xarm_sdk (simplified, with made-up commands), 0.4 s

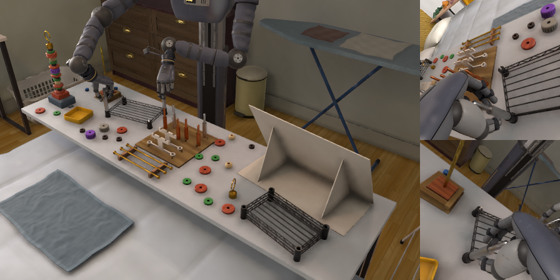R 515 -305 101, 0 0 -100, -92 39 0, 22, tips 15 29 124, 23 66 125, 7 66 126, -10 40 66, -21 39 59. L 409 -64 102, 0 -1 -100, -98 -19 0, 21, tips 15 -29 124, 23 -65 126, 7 -65 125, -10 -41 66, -21 -39 60. Base. Camera 1906 650 982, -78 -26 -57, -31 95 0
right.set_servo_cartesian([515.4, -305.5, 101.1, -180.0, 0.2, -113.2])
right.set_gripper_position(196)
right.move_thumb(14.6, 28.6, 124.2)
right.move_index(23.2, 65.7, 125.1)
right.move_middle(6.5, 65.7, 125.6)
right.move_ring(-9.6, 39.8, 66.3)
right.move_little(-21.3, 38.8, 59.3)
left.set_servo_cartesian([409.1, -64.1, 101.8, 179.9, -0.3, -79.0])
left.set_gripper_position(187)
left.move_thumb(15.3, -28.7, 124.4)
left.move_index(23.2, -64.8, 125.9)
left.move_middle(6.7, -65.0, 125.4)
left.move_ring(-9.9, -40.7, 66.1)
left.move_little(-21.0, -39.3, 59.8)
base.move(0.0, 0.0, 0.0)

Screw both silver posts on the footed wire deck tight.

right.set_servo_cartesian([514.9, -305.7, 100.6, -180.0, 0.2, -130.3])
right.set_gripper_position(106)
right.move_thumb(15.7, 34.0, 123.3)
right.move_index(23.3, 61.9, 125.1)
right.move_middle(6.5, 60.2, 125.6)
right.move_little(-20.6, 38.9, 58.9)
left.set_servo_cartesian([409.0, -63.3, 101.3, 179.8, -0.2, -96.3])
left.set_gripper_position(7)
left.move_thumb(16.4, -46.1, 119.4)
left.move_index(22.3, -52.4, 122.9)
left.move_middle(5.7, -54.6, 122.6)
left.move_ring(-9.9, -40.6, 64.0)
left.move_little(-21.0, -39.3, 57.8)
base.move(-0.1, 0.0, 0.0)
